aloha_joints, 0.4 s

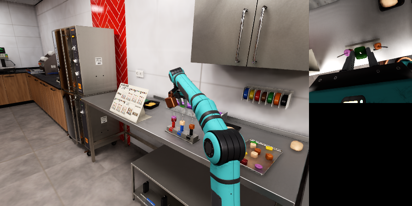R joints -70 9 66 -19 93 -123, 375 638 238, 37 6 -93, 17 -98 0, 34. Base. Camera -396 -180 602, 52 80 -31, 84 -55 1
[-1.216, 0.165, 1.156, -0.331, 1.618, -2.150, 0.31, 0.000, 0.000, 0.000]

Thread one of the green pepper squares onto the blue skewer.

[-1.215, 0.131, 1.326, -0.332, 1.489, -2.106, 0.26, 0.000, 0.000, 0.000]
